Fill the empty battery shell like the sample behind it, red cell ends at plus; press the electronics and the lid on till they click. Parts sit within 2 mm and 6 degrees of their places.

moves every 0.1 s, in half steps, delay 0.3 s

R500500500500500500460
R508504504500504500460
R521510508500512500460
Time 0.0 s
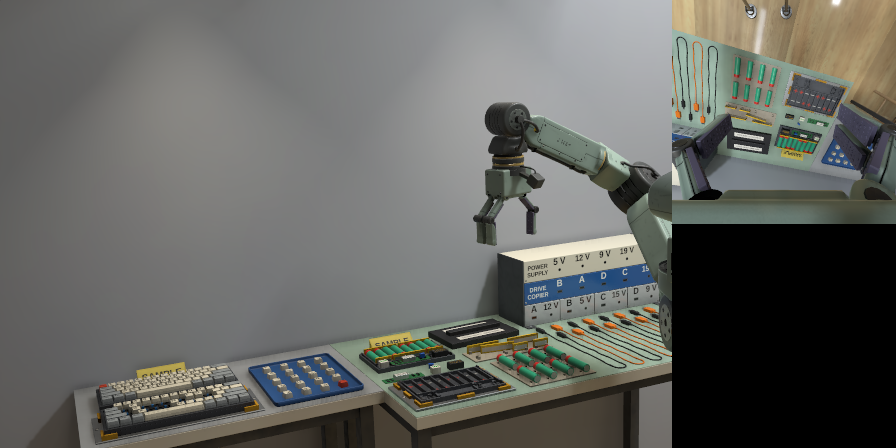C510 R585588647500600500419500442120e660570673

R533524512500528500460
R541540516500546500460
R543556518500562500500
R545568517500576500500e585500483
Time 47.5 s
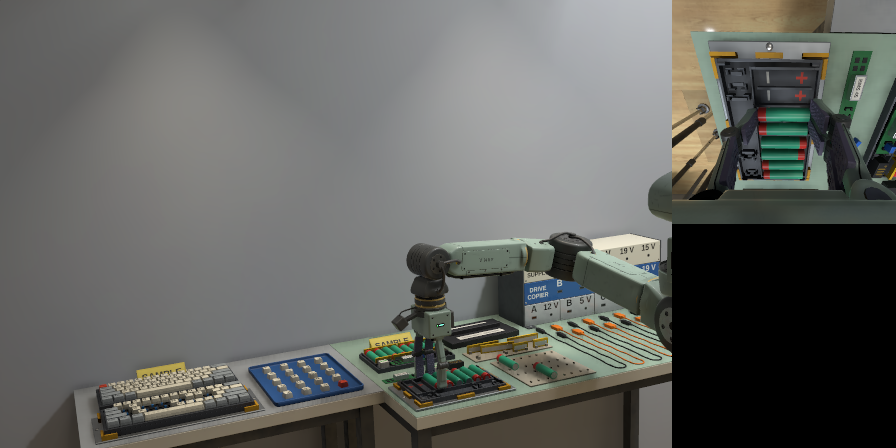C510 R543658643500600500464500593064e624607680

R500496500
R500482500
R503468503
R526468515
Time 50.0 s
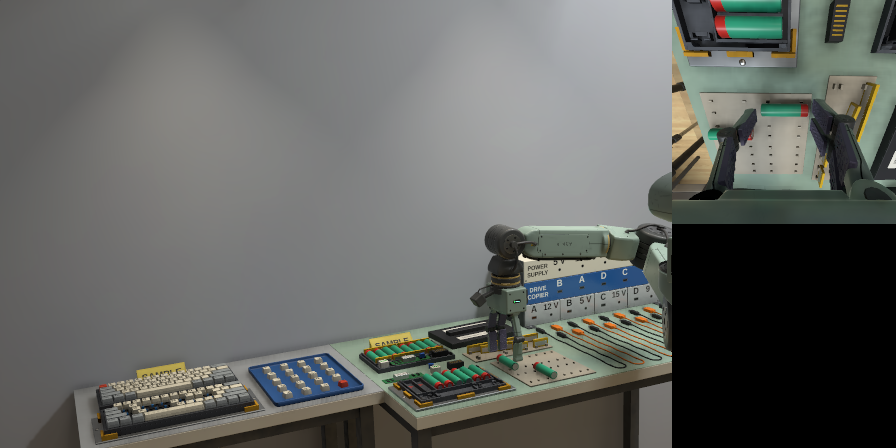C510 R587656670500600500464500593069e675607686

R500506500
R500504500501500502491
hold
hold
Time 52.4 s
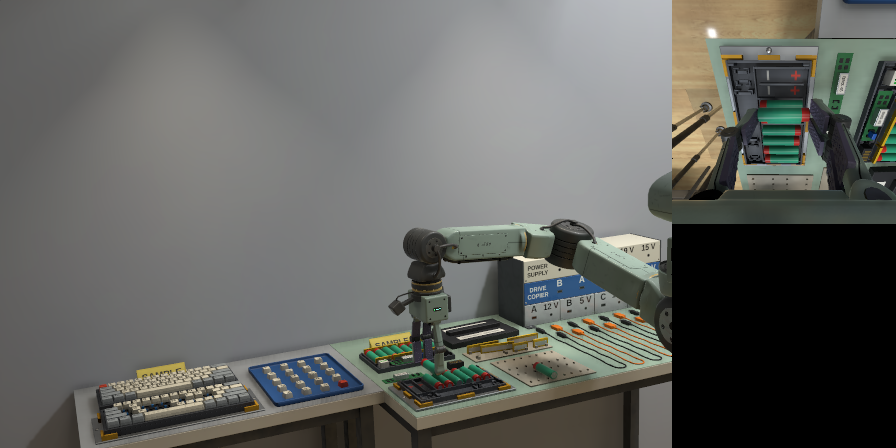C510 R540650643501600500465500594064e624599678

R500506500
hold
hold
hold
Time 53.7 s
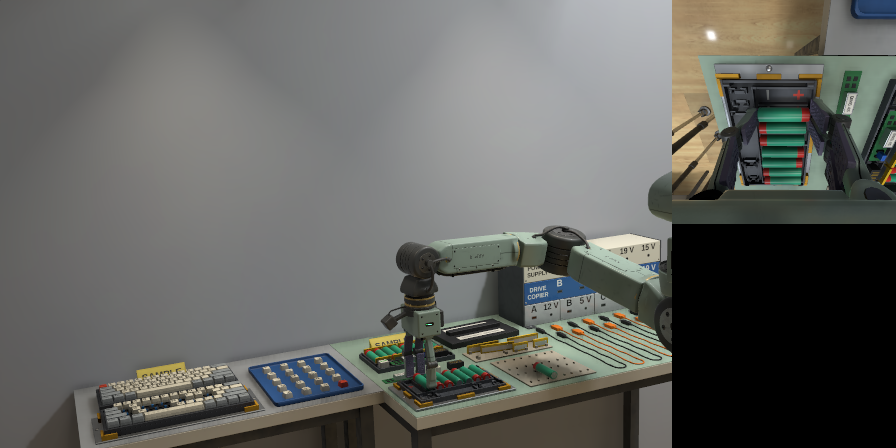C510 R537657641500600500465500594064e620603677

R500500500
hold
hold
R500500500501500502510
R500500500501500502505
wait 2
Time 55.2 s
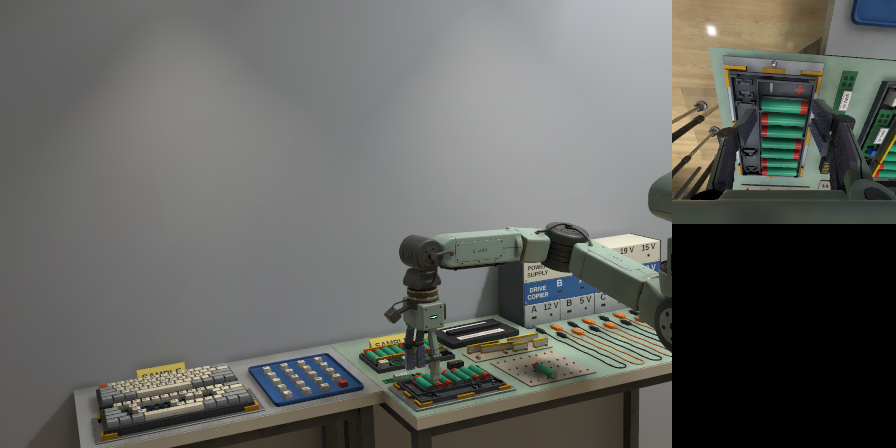C510 R540652642500600500449500586069e624601679

R569496514499398498500e563502520
R571498513499396498500e566498517
R569498514499398498500e566508517
R570500516499398498500e571494511
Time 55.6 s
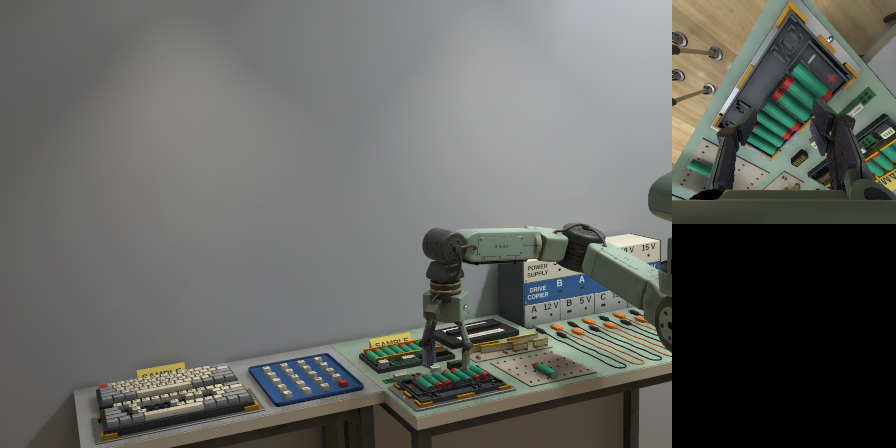C510 R554650645499600500406499533069e637603684

R570500516499400498500e570500509
R571500513502398499500e573494504
R571502513500398500500e574500502
R574502514499400498500e575504499
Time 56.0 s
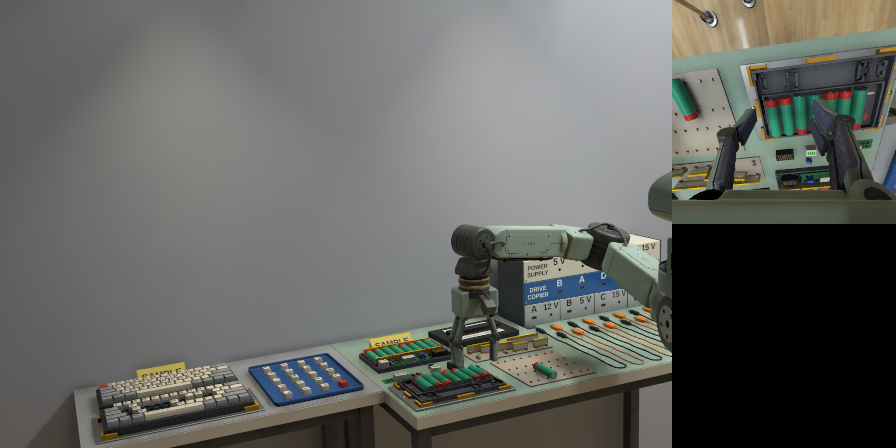C510 R570650648499600500409499458069e653604687

R574504514499402498500e578506496
R574504514500400500500e578520494
R571506513502406499500
R563506514501422497500
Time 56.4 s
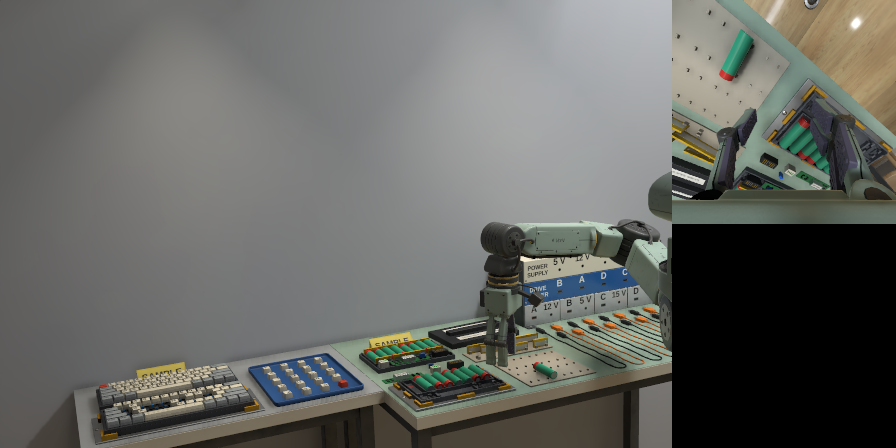C510 R584650650499600500454499411069e665604687

R552508511499442498500e542548495
R536510507499466498500e514586504
R523512505499484498500e487604506
R507512502e480570504
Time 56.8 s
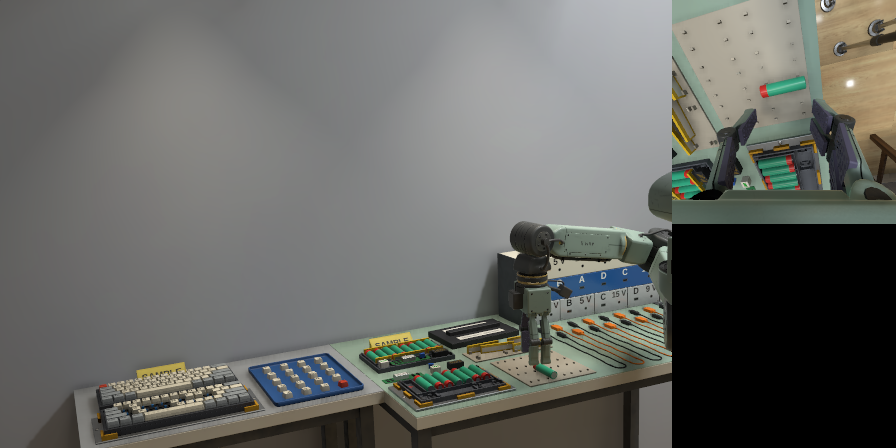C510 R599651653499600500520500402069e681611686

R500508500
hold
R500502500
hold
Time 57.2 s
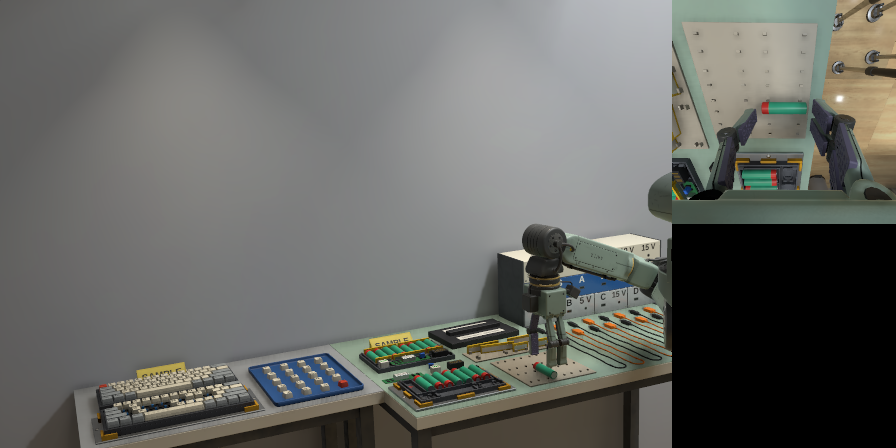C510 R604654654499600499536500407069e682628686

hold
R500506500
R500514500e497518499
R500516500e497524499
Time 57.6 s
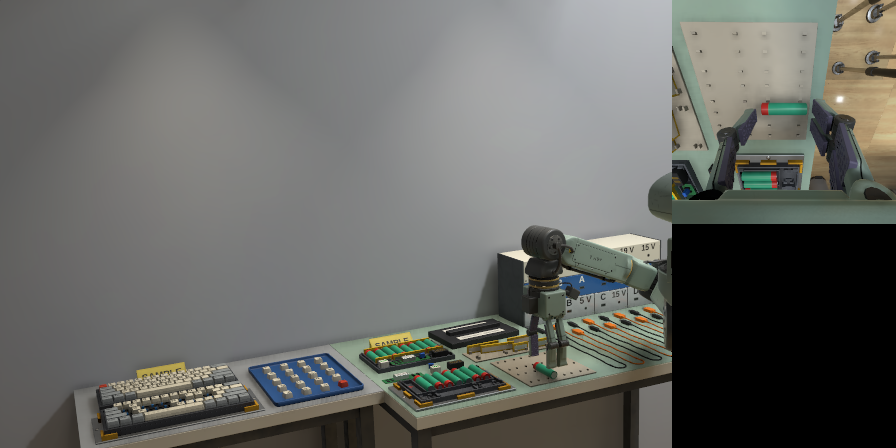C510 R604654654500600500535500406069e681628686

R497516499e497522499
R499514498e495518497
R500510500e497516499
R500508500e497512499
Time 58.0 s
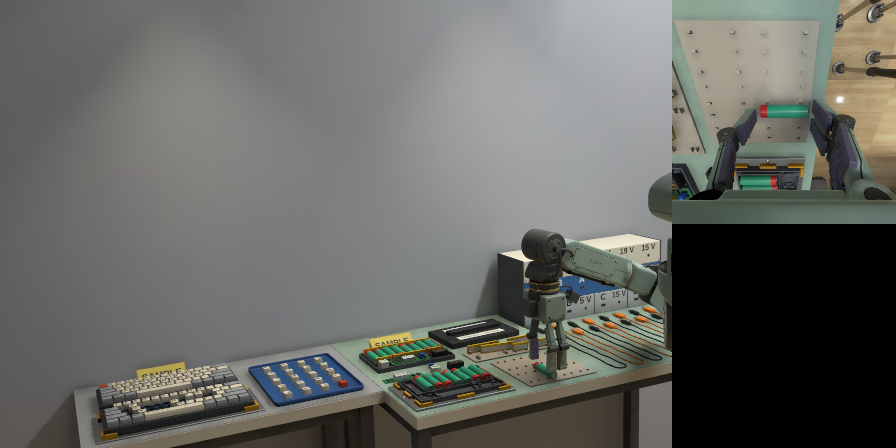C510 R604657654500600499535500406069e681632686

R500504500500500500491e497508499
hold
hold
hold
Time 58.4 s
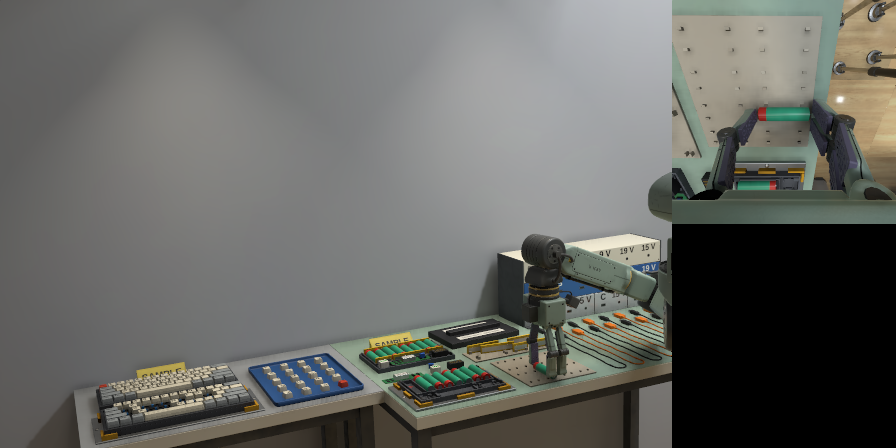C510 R604659654500600499535500406069e681635686

hold
R500500500500500500495
R500498500
R501488502e503476501
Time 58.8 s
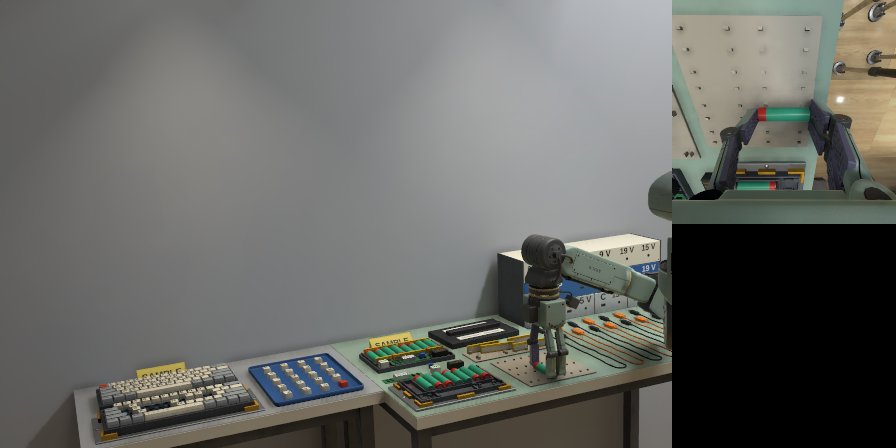C510 R604659654500600500535500406064e681635685

R496474501e504456505
R480468496e490432507
R457468491
R424472484e449376506
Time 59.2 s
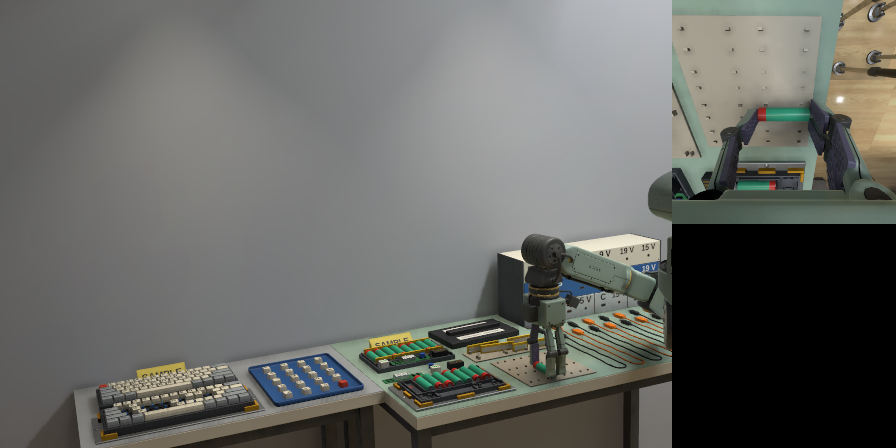C510 R604657654500600500535500406064e681630686

R397478478e421374502
R383482474e391424499
R374490473e373470496
R372494474
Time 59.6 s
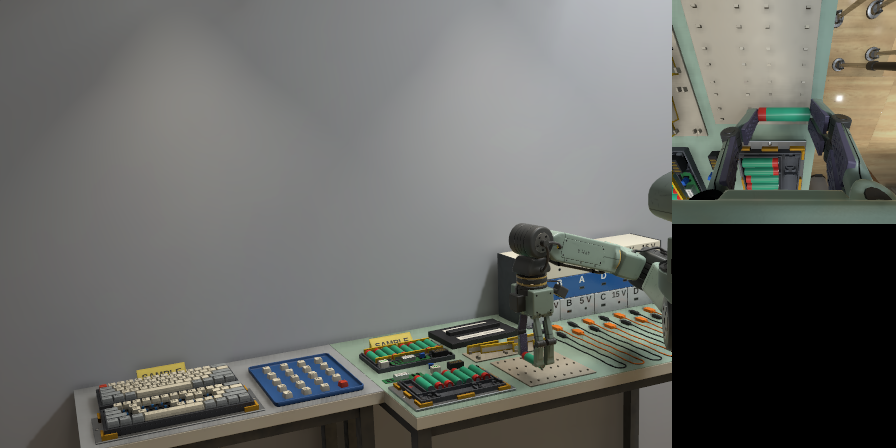C510 R595652652501600499536499407064e674615688

R371496472501500504500
R374500473
R376502474
R386506478
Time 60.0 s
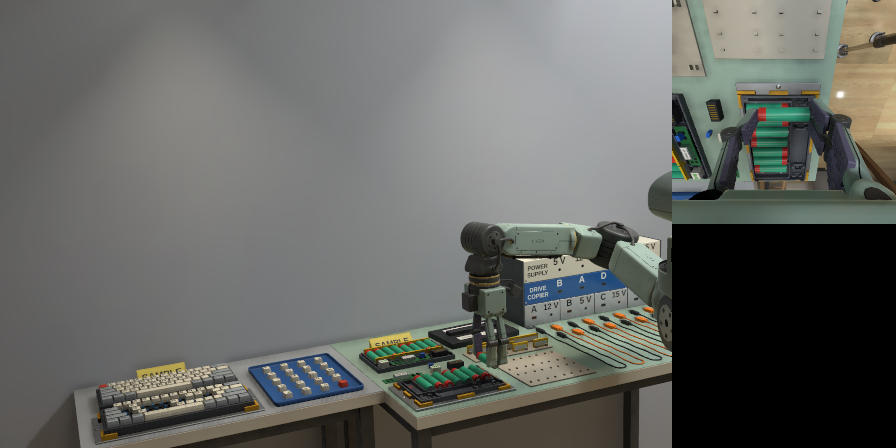C510 R565649646501600499535499406064e641603685

R405510480
R431512486
R458512492
R480512498
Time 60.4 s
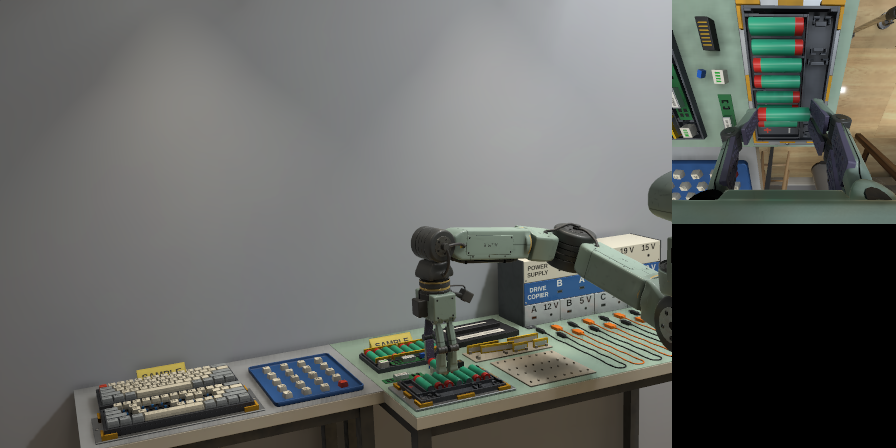C510 R543649641501600499535499406064e624602679

R496510499
R500506500
hold
hold
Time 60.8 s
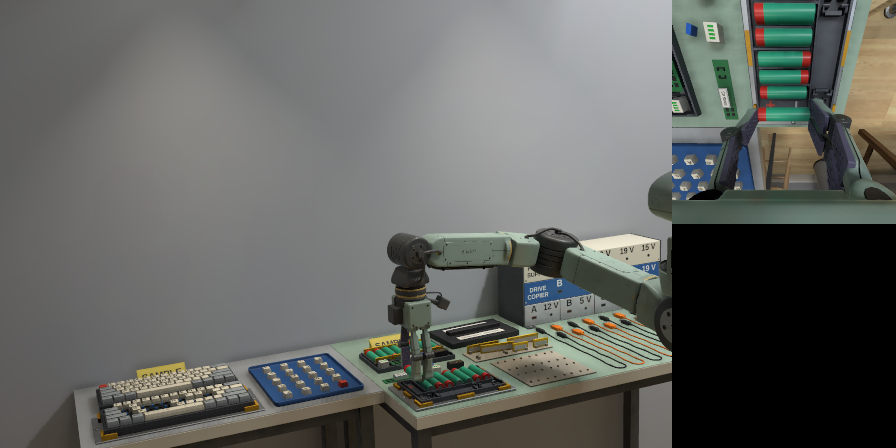C510 R532651639500600500535500406064e615604674

R502508499
R502516499
R500518500
R500518500
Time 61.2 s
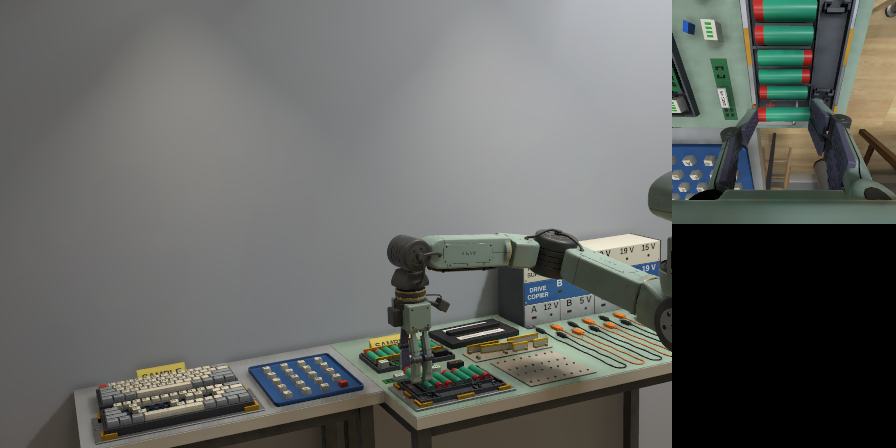C510 R532652639499600500535500406064e615604675

R498516501
R499512503
R499508503
hold
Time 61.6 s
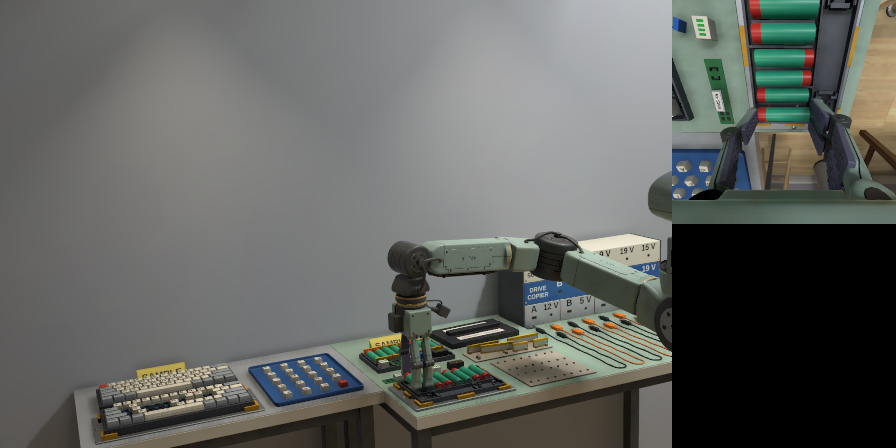C510 R532656639500600500535500407064e615606675

hold
hold
R500500500500500500510
R500500500500500500505
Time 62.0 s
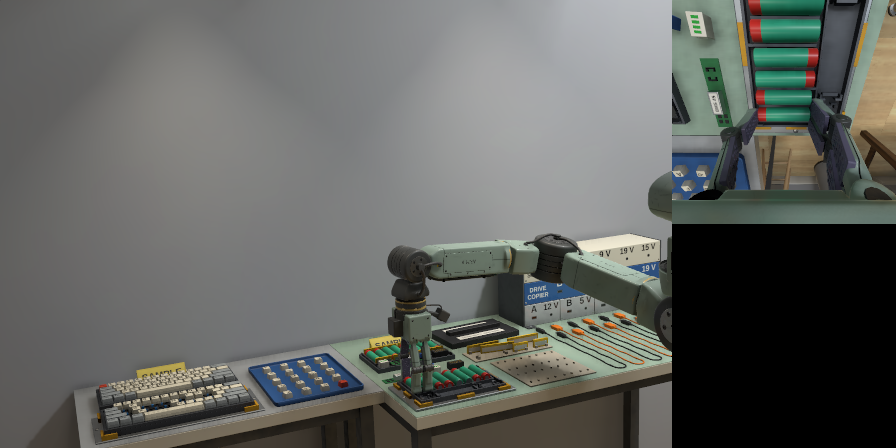C510 R532658639499600500535500406064e615606675

hold
hold
R500490500
R500474500
R508468506500510500460
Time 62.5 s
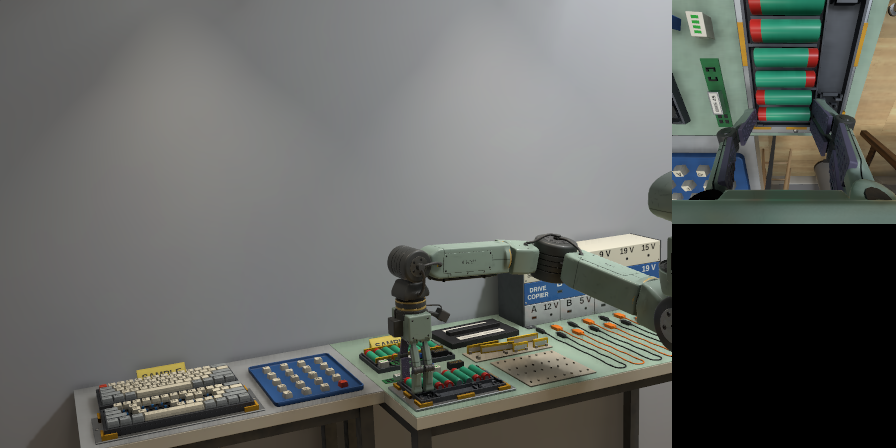C510 R532658639499600500535500406069e615607675

R523472520500530500460
R539482538500554500460
R554488550499572498460
R562490556499584498460
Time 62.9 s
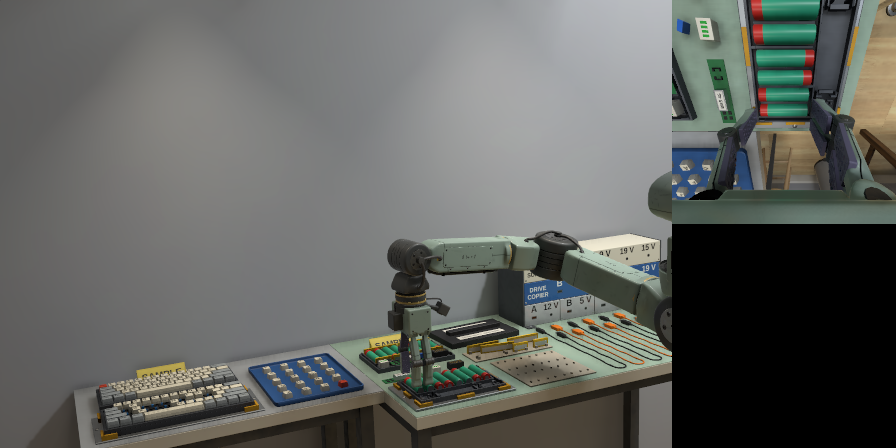C510 R533653640499600500530500405063e617603676

R565492559500590500467
R569496564500594500500
R566498563499592498500
R568496562499592498500
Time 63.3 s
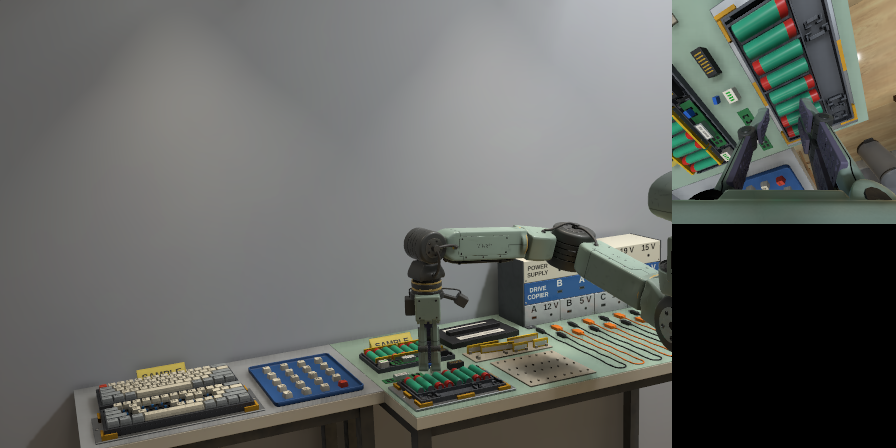C510 R543650649500600500484500401033e628601680

R569496564500592500500
R569498564500592500500
R568500562499590498500
R568500562499590498500
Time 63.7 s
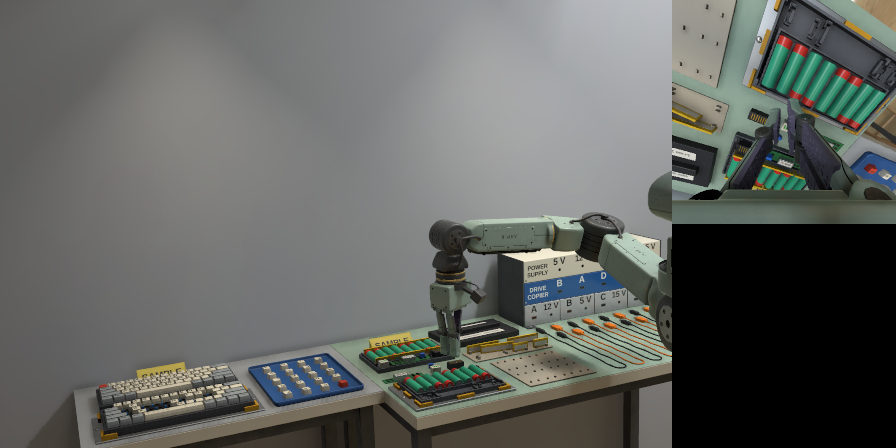C510 R558649663500600500425500434008e645597684

R569500564500590500500
R569500564500590500500
R569502564500588500500
R571504565500590500500
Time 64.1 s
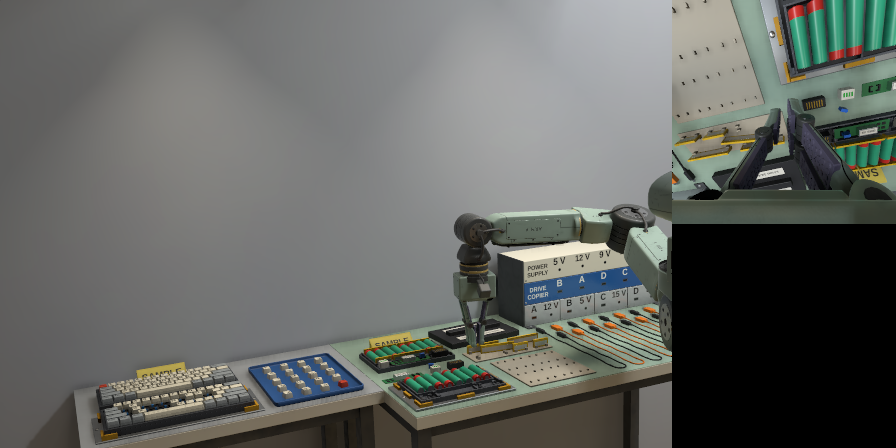C510 R575649679500600500400500505008e667593684

R571504565500588500500e561504487
R569504564499580498500e554514491
R563506560499570498500e547510489
R551508547500550500500
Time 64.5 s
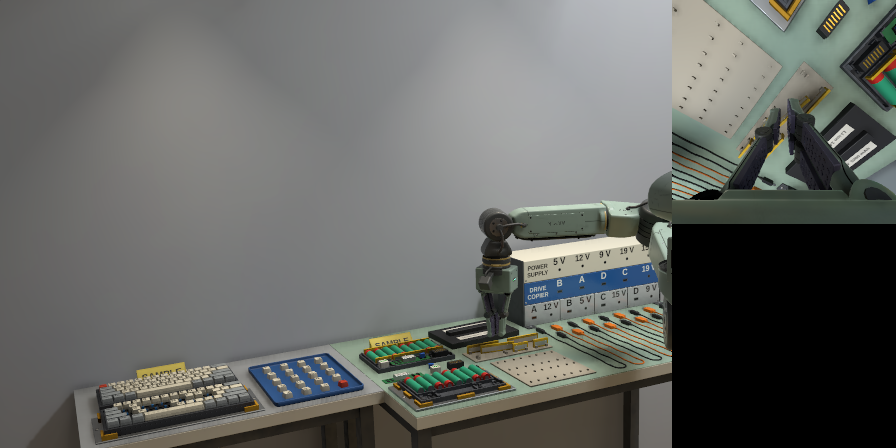C510 R588650691499600500419499559008e678591682

R536510533500528500500
R521510521502514499500
R509510510
R503508501
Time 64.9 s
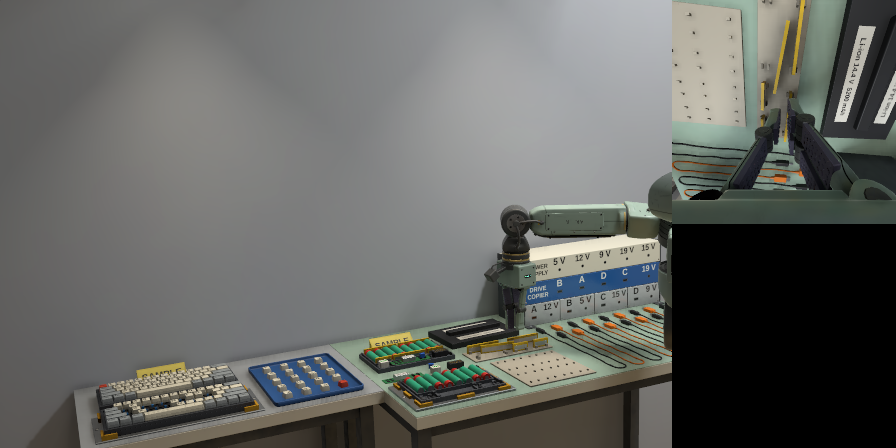C510 R602651704499600500461500592008e690593679

hold
hold
hold
hold
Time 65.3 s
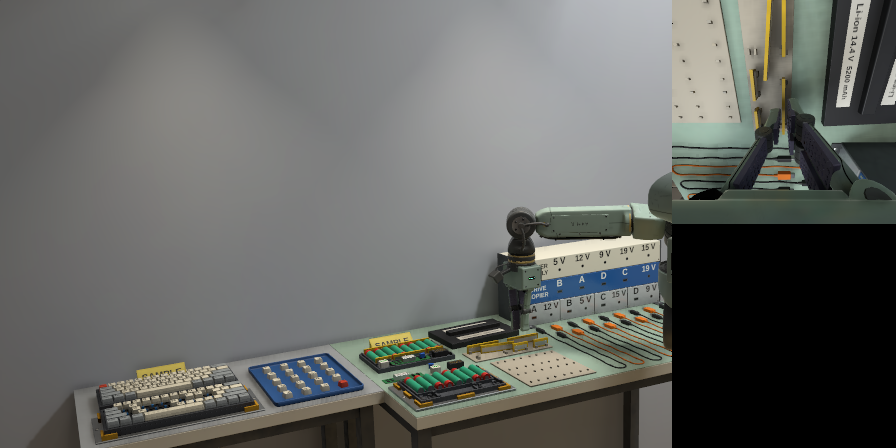C510 R604653706500600500464500593008e691594679

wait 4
R500506500
R500512500
R500516500
R500516500
R500514500
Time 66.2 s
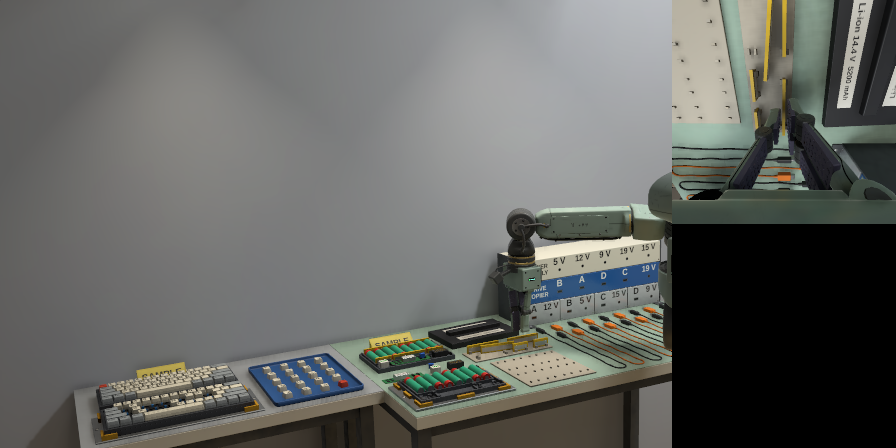C510 R604654706500600500464500593008e690594679

R500510500
R500506500
R500504500498500501492
hold
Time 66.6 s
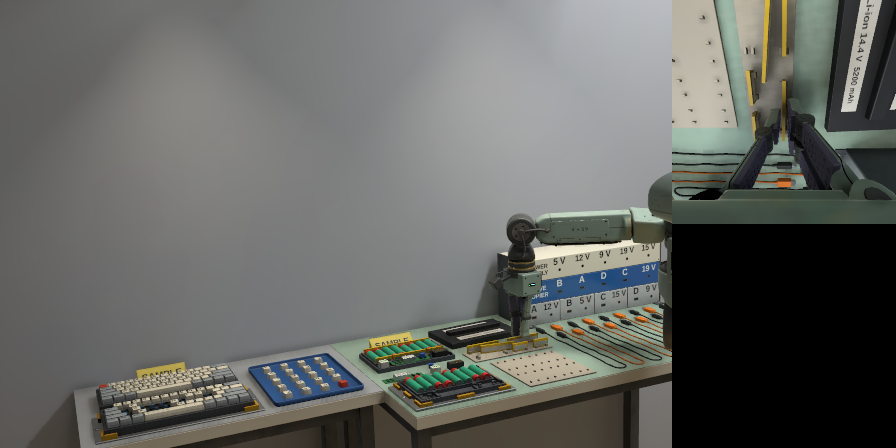C510 R604657706500600500464500593008e691595679

R500500500
hold
hold
hold
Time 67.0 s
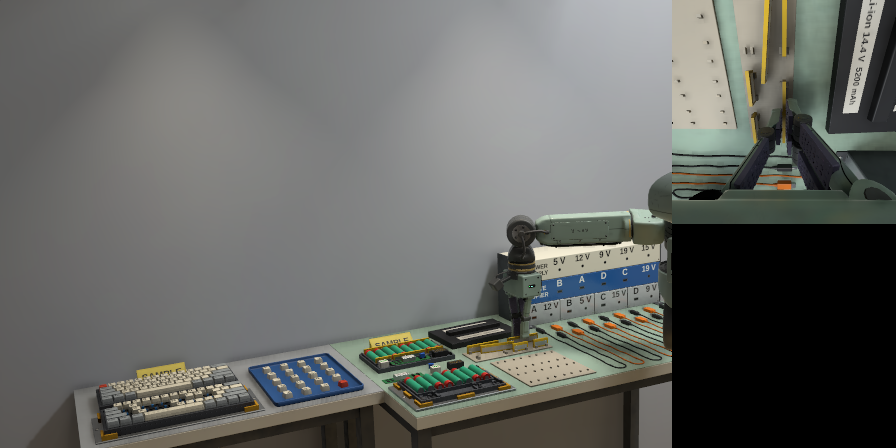C510 R604657706499600500464500593004e691596680

hold
hold
R500496500
R500480500
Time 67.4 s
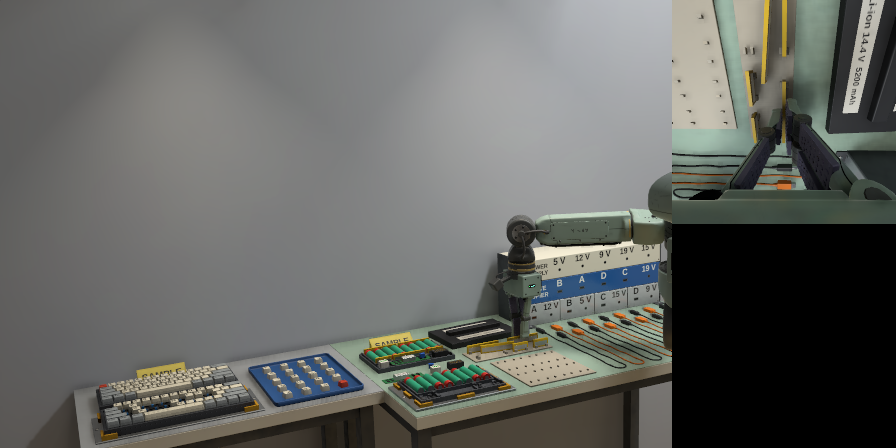C510 R604657706499600500464500593003e691596680

R497462497
R479460479
R456466455
R432476431
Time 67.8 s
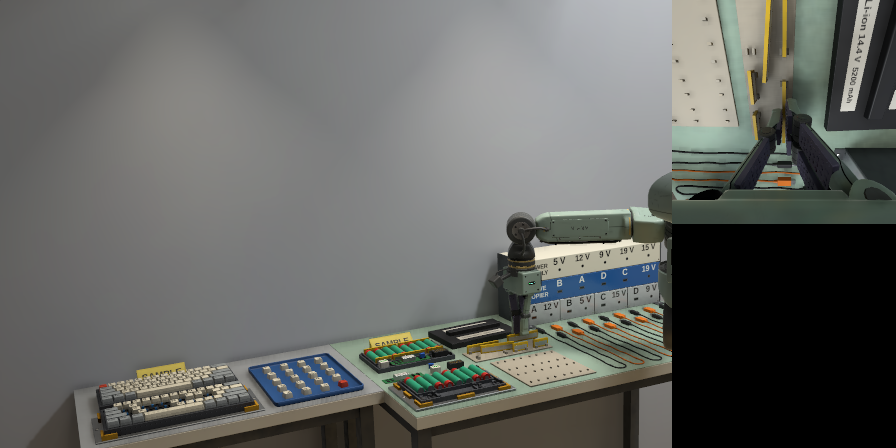C510 R604654706499600500464500593003e691595679

R416484413e430494518
R405490404e415508523
R405496406500500500500e411506518
R406498404
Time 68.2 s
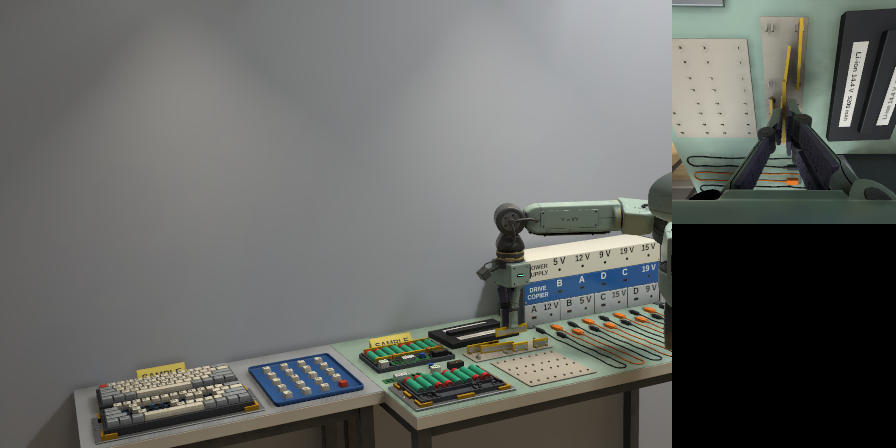C510 R593648695500600500464500593003e684591680

R409500405
R416504413
R427508429
R448512449
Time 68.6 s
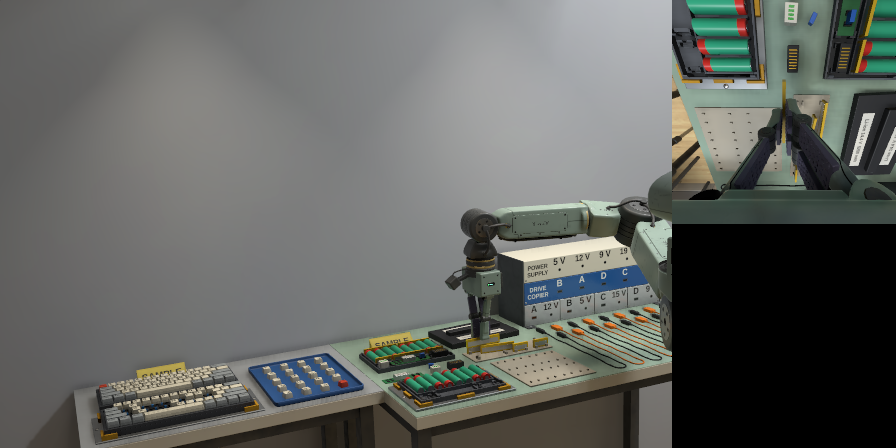C510 R572647674500600500464500593003e665590683

R469512468
R485512486
R494510495
hold
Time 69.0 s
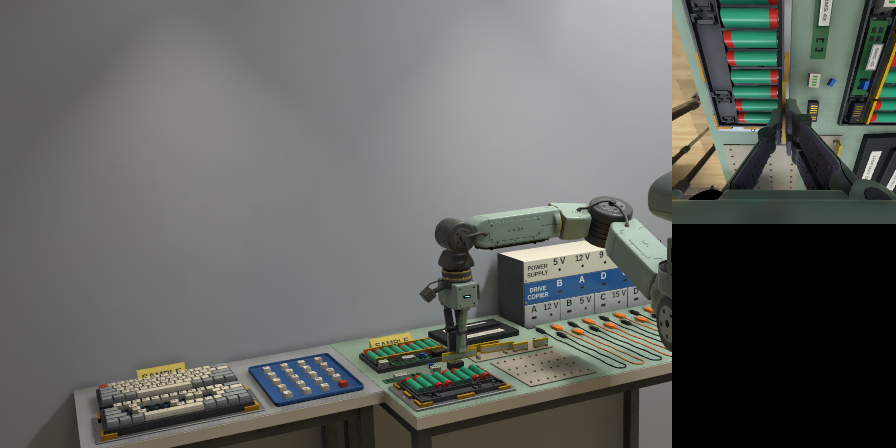C510 R559649660500600500464500593003e647589682

hold
hold
R500508500
R502516499501500502500
R502518499
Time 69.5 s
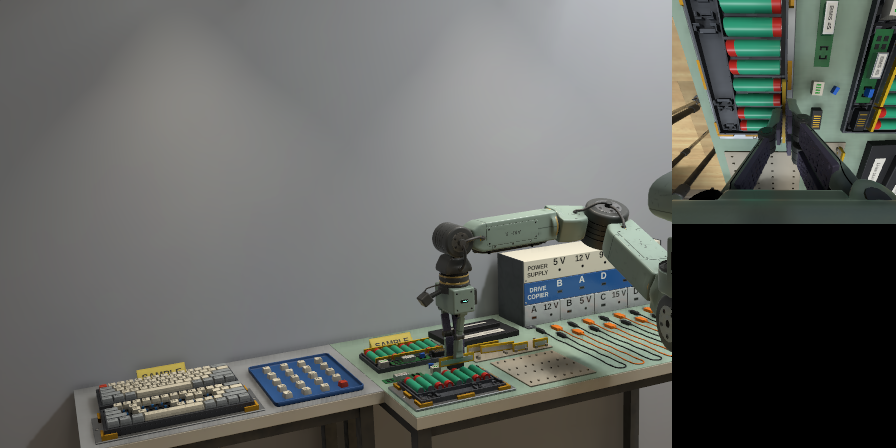C510 R557650659500600500464500593003e645590682

R502514499
R499510498
R499508498
R500508500
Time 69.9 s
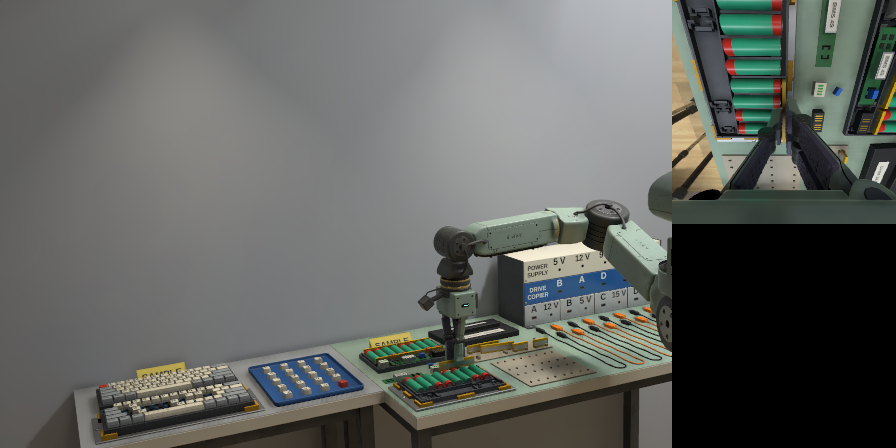C510 R558653658499600500464499593003e645591682

hold
R500504500
hold
R500500500
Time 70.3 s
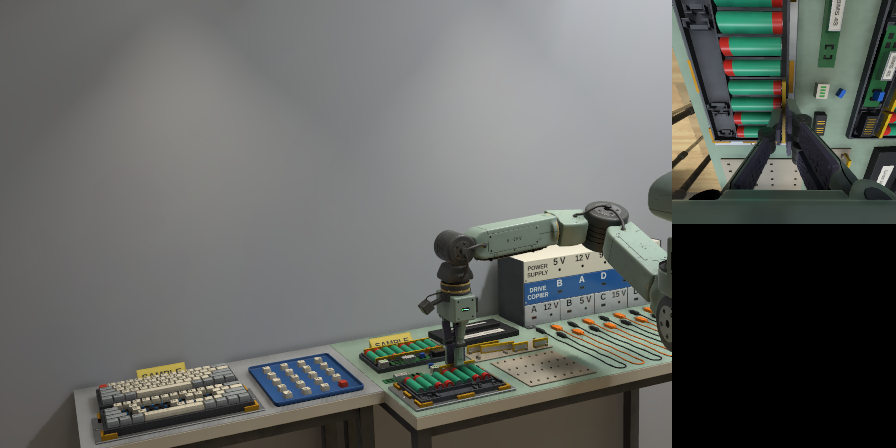C510 R558655658499600500464500593003e645592683

hold
R500498500500500500510
R500500500500500500503
R500498500
R500488500
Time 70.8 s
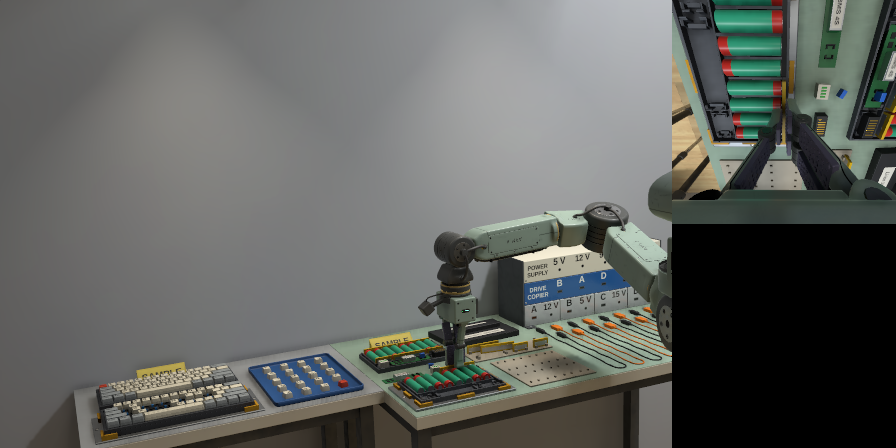C510 R558655658499600500464500593003e645592683

R501478504
R507474517
R513478536
R524484562
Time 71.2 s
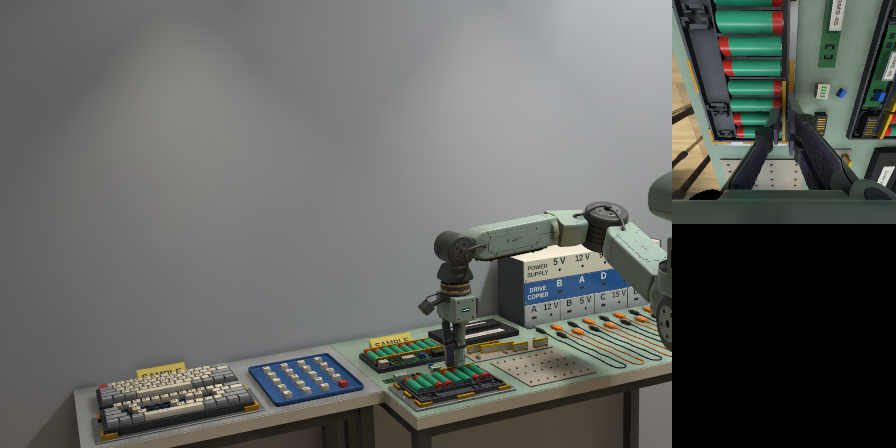C510 R558654658499600500464500593008e645591682

R530490583
R537496597
R539500603499500498500
R535506592
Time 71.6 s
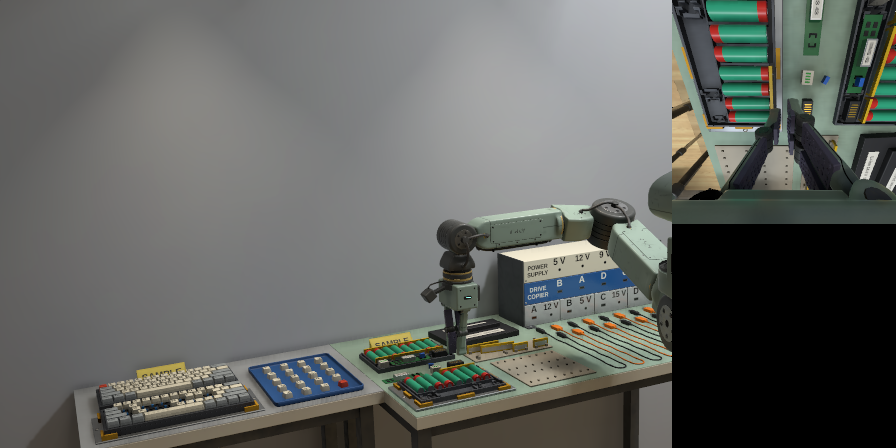C510 R561649668499600500464499593008e652591683

R527510571
R518514549
R510514526
R503512510
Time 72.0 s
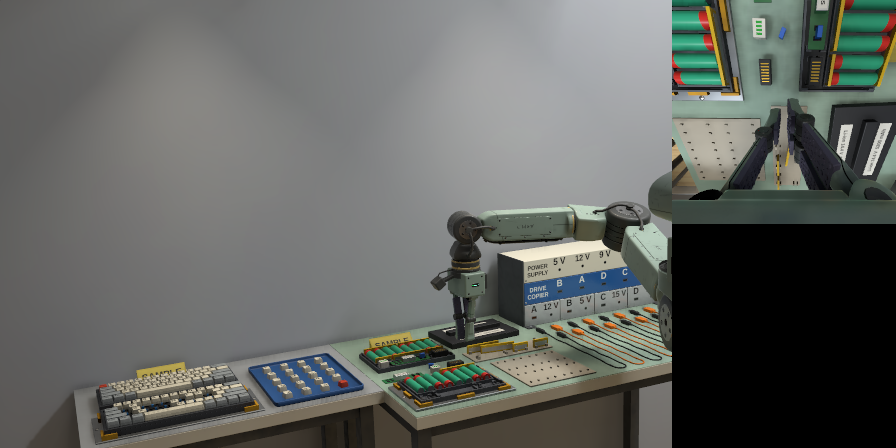C510 R568649686499600499464501593008e659593684

R501510504
hold
hold
hold
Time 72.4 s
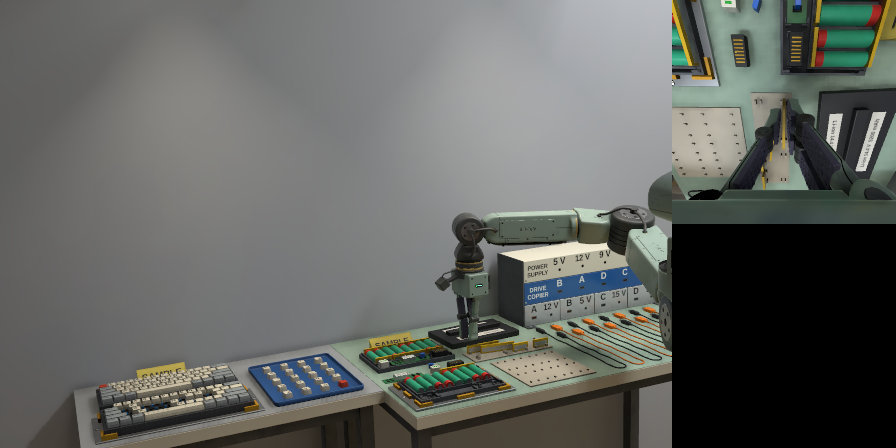C510 R571652693500600499464500593008e661596685

hold
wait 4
R499506498
R499512498
R499516498
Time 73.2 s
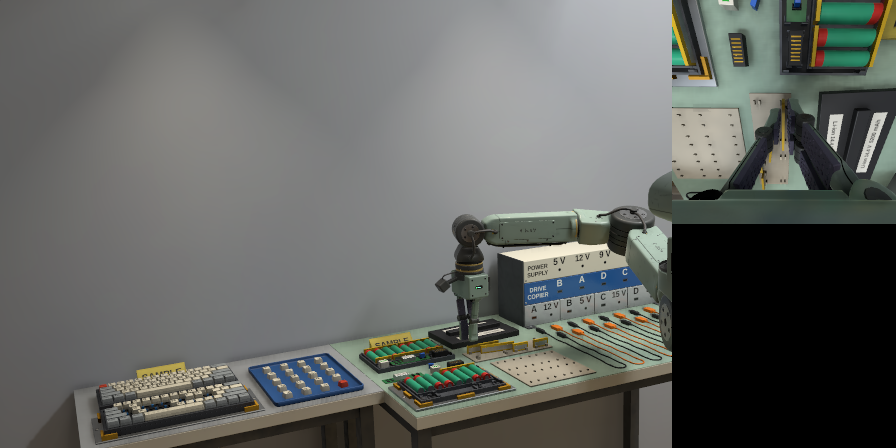C510 R571653693500600500464500593008e661596685

R500514500
R500512500
R502510499
hold
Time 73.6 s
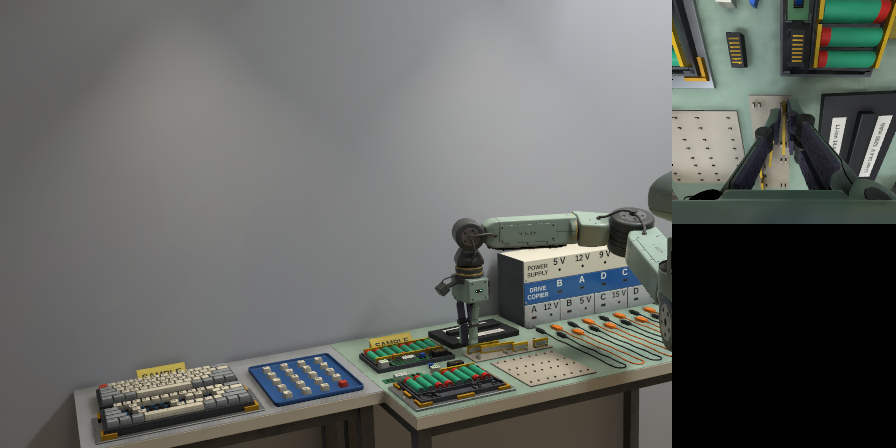C510 R571655693500600500464500593008e661596685

R501502502500502500492
hold
R500502500
hold
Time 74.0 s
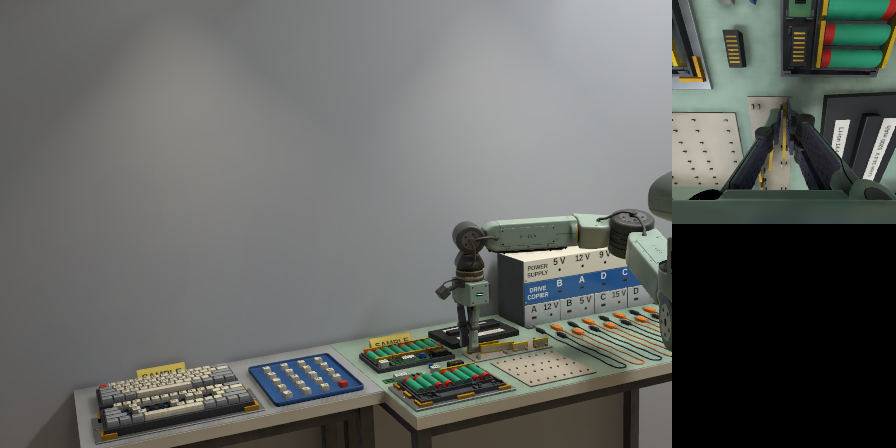C510 R571657693500600500464500593008e661597686

hold
hold
hold
hold
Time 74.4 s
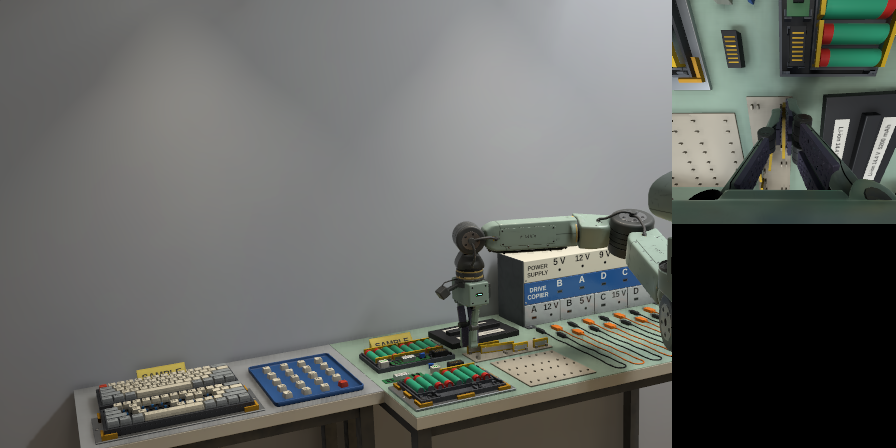C510 R571657693500600500465500594003e661597686

R500498500
R500480500
R497462497
R481458479
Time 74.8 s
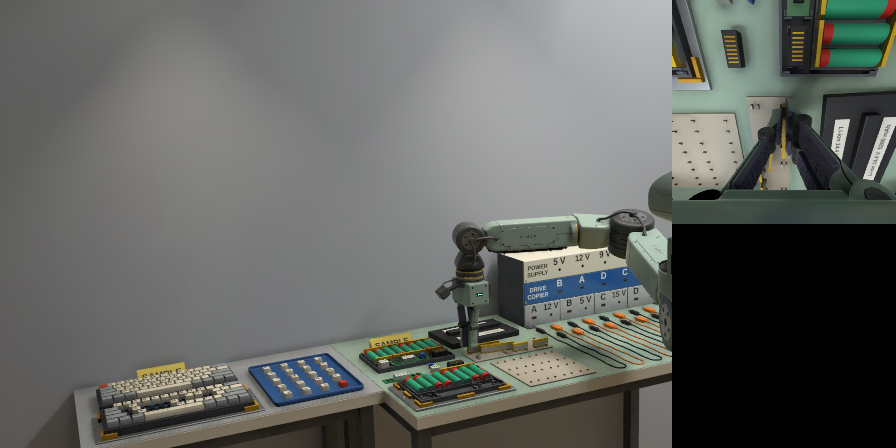C510 R571657693500600500465500594003e661597686

R459466458
R437476434
R423484417
R415490405
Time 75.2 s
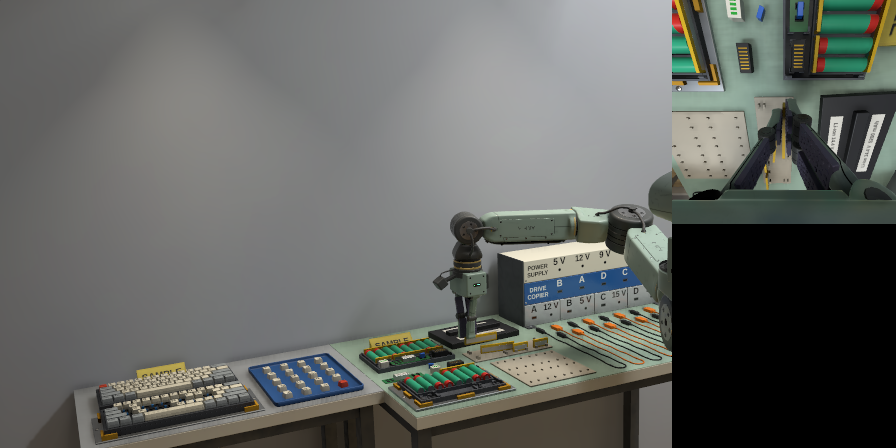C510 R568650690499600500465500594003e660595685

R413496404
R413500406
R416502409
R425504417
